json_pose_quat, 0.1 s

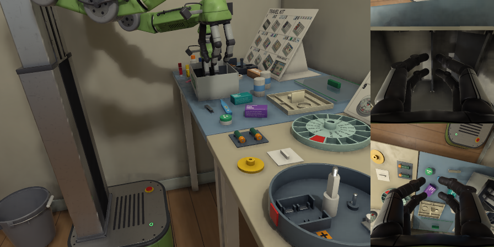R 434 -340 997, 0 1 -100, -22 97 0, 24, tips 18 -20 147, 18 20 147, -18 20 147, -18 -19 146. L 487 -24 845, 1 0 -100, 10 99 0, 13, tips 18 14 146, 18 -15 147, -18 -14 147, -18 15 146. Base. Camera 247 -1069 1147, 10 91 -41, 98 -16 -11
{"right": {"position": [0.434, -0.340, 0.997], "rotation": [0.002, -0.112, 0.994, 0.002], "gripper": 0.024, "thumb": [0.018, -0.020, 0.147], "index": [0.018, 0.020, 0.147], "middle": [-0.018, 0.020, 0.147], "ring": [-0.018, -0.019, 0.146]}, "left": {"position": [0.487, -0.024, 0.845], "rotation": [0.007, 0.051, 0.999, 0.000], "gripper": 0.013, "thumb": [0.018, 0.014, 0.146], "index": [0.018, -0.015, 0.147], "middle": [-0.018, -0.014, 0.147], "ring": [-0.018, 0.015, 0.146]}, "base": [0.000, 0.000, 0.000]}

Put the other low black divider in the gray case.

{"right": {"gripper": 0.025, "thumb": [0.018, -0.021, 0.146], "ring": [-0.018, -0.020, 0.146]}, "left": {"position": [0.487, -0.024, 0.851], "index": [0.018, -0.014, 0.147]}}
